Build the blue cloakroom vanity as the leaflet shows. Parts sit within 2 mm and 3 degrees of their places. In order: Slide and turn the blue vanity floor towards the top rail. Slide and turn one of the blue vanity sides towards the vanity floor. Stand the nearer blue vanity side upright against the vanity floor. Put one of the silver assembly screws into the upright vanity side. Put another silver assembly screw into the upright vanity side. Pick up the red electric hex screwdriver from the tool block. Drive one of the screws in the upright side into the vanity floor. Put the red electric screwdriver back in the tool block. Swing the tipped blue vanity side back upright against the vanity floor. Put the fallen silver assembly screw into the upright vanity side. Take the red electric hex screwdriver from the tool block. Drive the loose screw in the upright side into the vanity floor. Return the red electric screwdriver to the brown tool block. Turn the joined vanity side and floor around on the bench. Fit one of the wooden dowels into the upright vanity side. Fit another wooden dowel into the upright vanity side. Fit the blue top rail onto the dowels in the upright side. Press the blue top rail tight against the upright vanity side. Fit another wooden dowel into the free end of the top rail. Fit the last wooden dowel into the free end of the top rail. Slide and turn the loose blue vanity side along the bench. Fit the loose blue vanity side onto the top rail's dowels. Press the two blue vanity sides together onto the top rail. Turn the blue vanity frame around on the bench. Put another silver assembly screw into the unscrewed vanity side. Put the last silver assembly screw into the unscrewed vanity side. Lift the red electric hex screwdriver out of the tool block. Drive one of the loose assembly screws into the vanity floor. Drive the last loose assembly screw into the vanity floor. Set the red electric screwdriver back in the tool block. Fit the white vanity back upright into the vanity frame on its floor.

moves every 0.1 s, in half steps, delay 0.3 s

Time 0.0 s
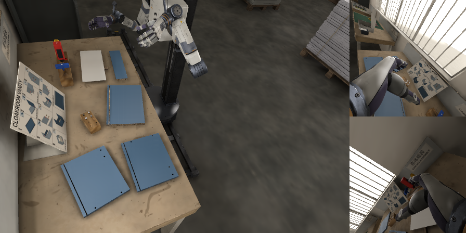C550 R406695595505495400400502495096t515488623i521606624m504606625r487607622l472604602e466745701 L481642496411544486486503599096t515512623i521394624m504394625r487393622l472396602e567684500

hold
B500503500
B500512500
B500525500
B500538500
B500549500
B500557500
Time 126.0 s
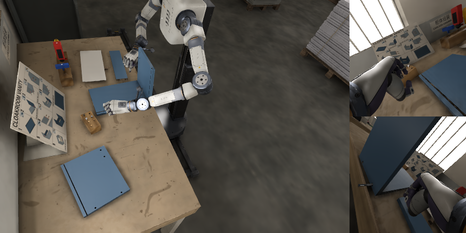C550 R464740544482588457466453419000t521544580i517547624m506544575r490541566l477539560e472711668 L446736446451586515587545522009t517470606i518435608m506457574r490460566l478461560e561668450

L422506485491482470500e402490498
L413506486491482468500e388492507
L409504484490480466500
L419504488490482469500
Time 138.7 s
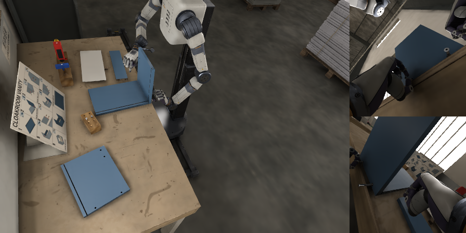C550 R464740544482588457466453419000t521544580i517547624m506544575r490541566l477539560e472711668 L502754500412488454490599495005t518468606i519441608m507455563r490457556l478458551e586718531

Lt500499500r500500502
Lr500500502l500500502
Lm500500501
L501500502r500500502
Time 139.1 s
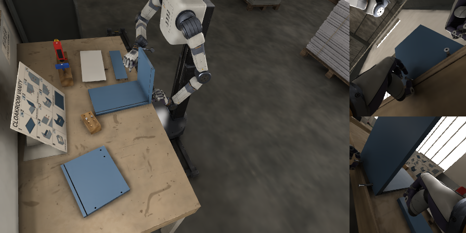C550 R464740544482588457466453419000t521544580i517547624m506544575r490541566l477539560e472711668 L502754500412488454490599495009t518470606i518436608m506457572r490459562l478460556e586718531

L508500505l501500501
L516500511
L527500521r500501501l501501502
L532500532
L515502554r500501501
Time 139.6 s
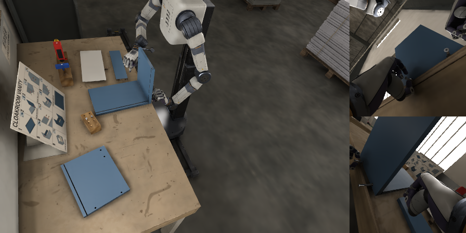C550 R464740544482588457466453419000t521544580i517547624m506544575r490541566l477539560e472711668 L503754501412488454490599495009t518470606i518435608m506457574r490459565l478460558e587718531

L491502575
L470504583
L462504581
L459504578
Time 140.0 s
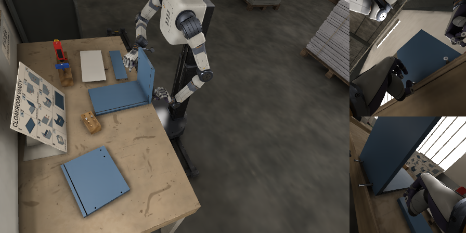C550 R464740544482588457466453419000t521544580i517547624m506544575r490541566l477539560e472711668 L507754509412488454490599495009t518470606i518435608m506457574r490460566l479461560e589716537

L461504572
L463504554e471510511
L466502529e476510489
L474502507e485508484
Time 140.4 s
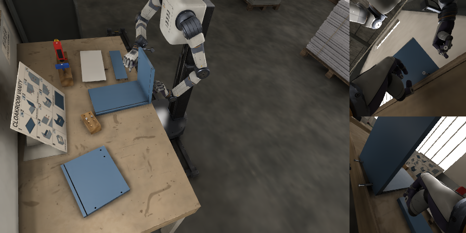C550 R464740544482588457466453419000t521544580i517547624m506544575r490541566l477539560e472711668 L500754525412488453490599495009t518470606i518435608m506457574r490460566l479461560e583718545

L483502496
L492500495
hold
hold
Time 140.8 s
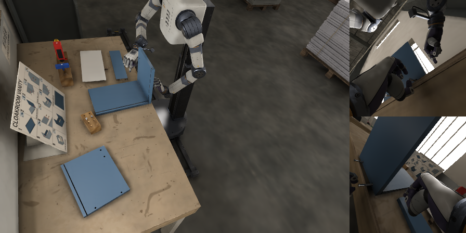C550 R464740544482588457466453419000t521544580i517547624m506544575r490541566l477539560e472711668 L494755531412488454489599495009t518470606i518435608m506457574r490460566l479461560e579720543

hold
L493500497
L487500494
L481500493
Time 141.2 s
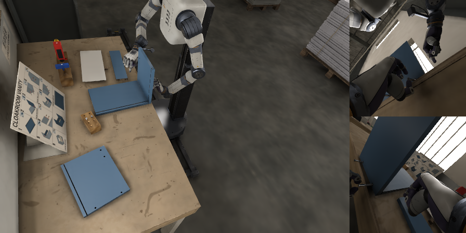C550 R464740544482588457466453419000t521544580i517547624m506544575r490541566l477539560e472711668 L493755530412488454490599495009t518470606i518435608m506457574r490460566l479461560e579720543

L482500495
L488500496
hold
hold
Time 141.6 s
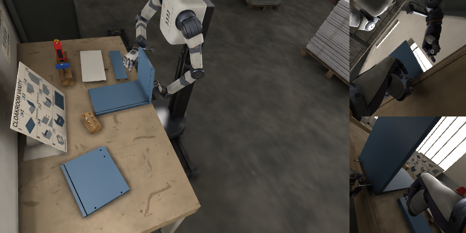C550 R464740544482588457466453419000t521544580i517547624m506544575r490541566l477539560e472711668 L490755529412488454489599495009t518470606i518435608m506457574r490460566l479461560e577721543

hold
Lt500495500i500505500
hold
Li501505500
Li501505500
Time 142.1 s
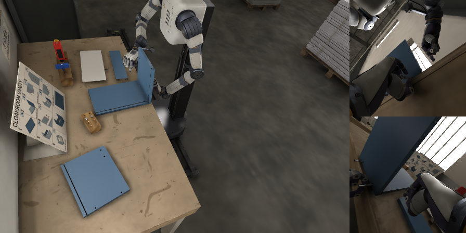C550 R464740544482588457466453419000t521544580i517547624m506544575r490541566l477539560e472711668 L490755529412488454490599495007t518469606i518436608m506457574r490460566l479461560e577721543

Li501505500
Lt500503500i500505500
Lt500504500i500505500
Lt500501500i500501499
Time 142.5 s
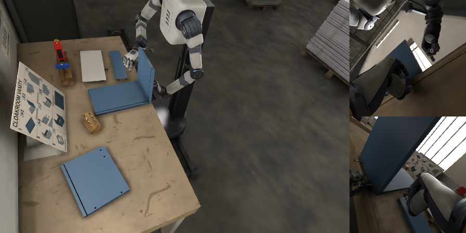C550 R464740544482588457466453419000t521544580i517547624m506544575r490541566l477539560e472711668 L490755529412488454490599495000t518465606i519443608m506457574r490460566l479461560e577721543

Lt500496499i500502498m500500499r500500499l500500499
Lt500493498i501504497m500500497r500500497l500500497
Ll501500497
Lt500496498i501505497m500500497r500500497
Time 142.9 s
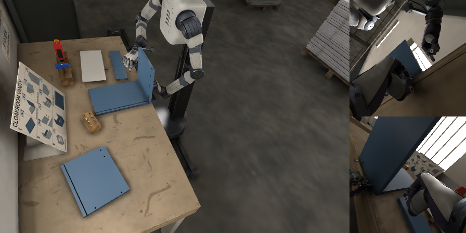C550 R464740544482588457466453419000t521544580i517547624m506544575r490541566l477539560e472711668 L490755529412488454490599495000t518466606i519446608m506457574r490460566l479461559e577721543

Lm500500497r500500497l501499498
Li501506497m500500497r500500497l500500498
Lm500500497r500500497l500500498
Lm500500497r500500497l500500498
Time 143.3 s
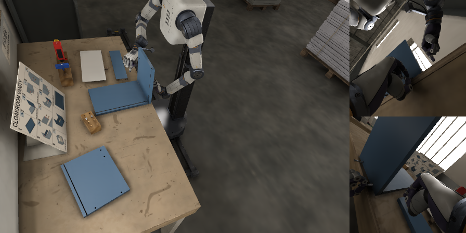C550 R464740544482588457466453419000t521544580i517547624m506544575r490541566l477539560e472711668 L490755529412488454490599495000t518464605i519446608m506457570r490460562l479460556e577721543

Lm500500497l500499498
hold
L500500500m500499498r499499498l500499498
L500498500
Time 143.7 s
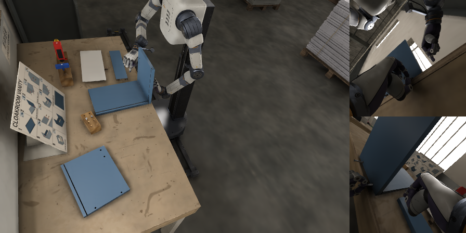C550 R464740544482588457466453419000t521544580i517547624m506544575r490541566l477539560e472711668 L490755529412488454490599495000t518464605i519446608m506456566r491460559l479460553e577721542

L499496498
L496498498m500499499r500498499l500499499
L493500497
L493500497
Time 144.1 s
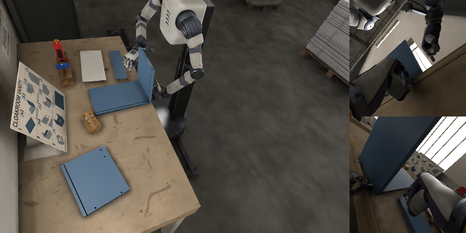C550 R464740544482588457466453419000t521544580i517547624m506544575r490541566l477539560e472711668 L490754529412488454490599495000t518464605i519446608m506455564r490459557l478459551e578720543

hold
hold
hold
Lt500498499i500503498
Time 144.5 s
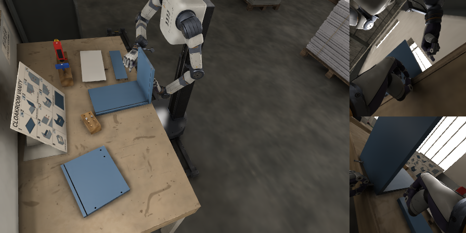C550 R464740544482588457466453419000t521544580i517547624m506544575r490541566l477539560e472711668 L489754528412488454490599495000t518464605i519446608m506455563r490458556l478458551e577721542

Lt499500500i500501500
Lt500502500i500498500
Lt500505501i499495500
Lt500508502i499489500m500500502r500501502l500501501
Lt500506502i499491500m500502506r500503503l501503503
Lt500505501m500502507r500501506l500501504
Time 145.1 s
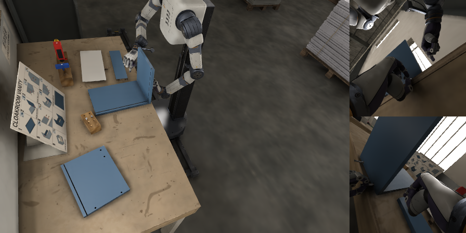C550 R464740544482588457466453419000t521544580i517547624m506544575r490541566l477539560e472711668 L489754528412488454490599495002t517466606i519444608m506455563r490458556l478458551e577721542

Li500499500m500501507r500501504l500501503
Lt500503500m500500505r500500503l500499504
Lr500500502l501501504
Lm500500502r500500502l501501504
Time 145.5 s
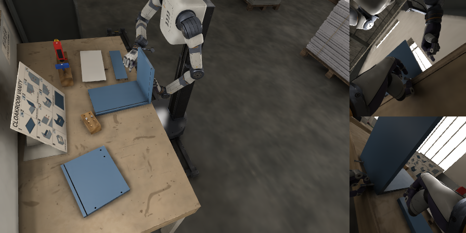C550 R464740544482588457466453419000t521544580i517547624m506544575r490541566l477539560e472711668 L489754528412488454490599495010t517472606i518436608m506457570r490460561l478460555e577721542

Lt500502501r500500502
L507500503r500500502
L521500510r500500502
L536500520t501499501
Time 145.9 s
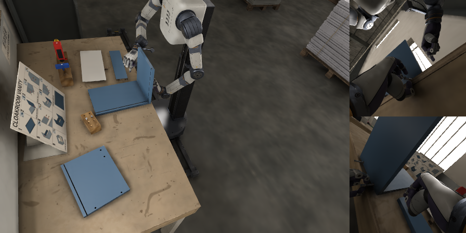C550 R464740544482588457466453419000t521544580i517547624m506544575r490541566l477539560e472711668 L489754528412488454490599495011t517473606i518436608m506457574r490460564l479461559e577721542

L547500525t500497500
L556500528
L566500534
L556500528t500499500
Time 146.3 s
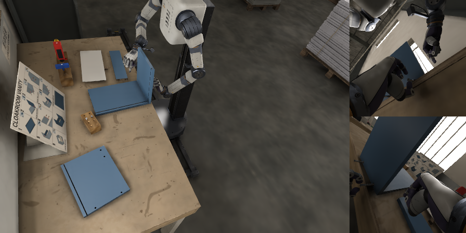C550 R464740544482588457466453419000t521544580i517547624m506544575r490541566l477539560e472711668 L495754531412489454490599495011t518473607i518436608m506457574r490460566l479461560e581719544

L531500516
hold
hold
hold
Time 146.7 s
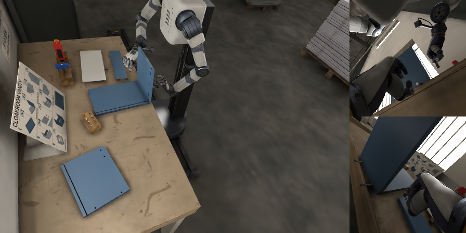C550 R464740544482588456466453419000t521544580i517547624m506544575r490541566l477539560e472711668 L505754537412488454490599495009t517471607i518436608m506457574r490460566l479461560e586716546

L495500496t500495500i500505500
L490500495
L484500489i500505500
L478502488i501505500
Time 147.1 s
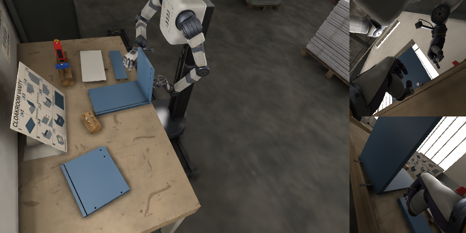C550 R464740544482588457466453419000t521544580i517547624m506544575r490541566l477539560e472711668 L505754536412488454490599495008t517470607i518437608m506457574r490460566l479461560e586716546

L477502486t500499500i501505500
L477502486t500498500i501505500
L477500486t500497500i500505500
L477500486t500497500i500504500
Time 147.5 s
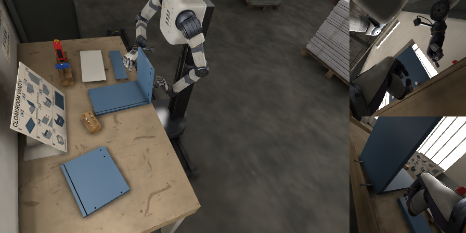C550 R464740544482588457466453419000t521544580i517547624m506544575r490541566l477539560e472711668 L501754534412488454489599495000t517465607i519443608m506457574r490460566l479461560e584717545

L478500488t500497500
L480502487t500496499
L481502488t500495499
L482500490t500499499i500502499
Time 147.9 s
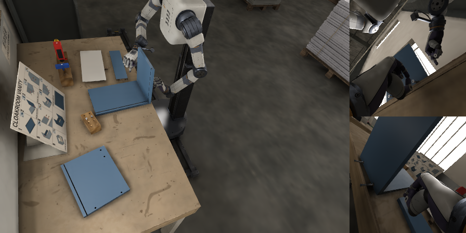C550 R464740544482588457466453419000t521544580i517547624m506544575r490541566l477539560e472711668 L497755532412488454489599495000t517462607i519448608m506457574r490460566l479461560e581719544

L487500494t501498499i501504498m500500499r500500499l500500499
L490500495m500500497r500500497l500500498
L493500497m500500497l500500497
L493498497m500500497r500500497
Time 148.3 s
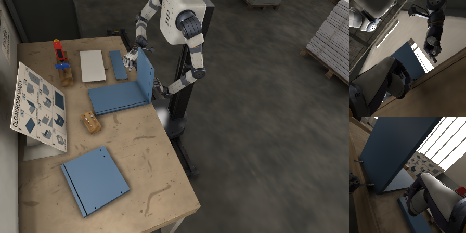C550 R464740544482588457466453419000t521544580i517547624m506544575r490541566l477539560e472711668 L493755530412488454490599495000t517460607i519448608m506457574r490460566l479461559e579720543

L492498498t500497498i500503498m500500497r500499498l500499498
L491498496t501494497i501505497m500500497r500499498l501499498
L492498498m500500497r500500497l501499498
Lm500500497r500500497l501499498
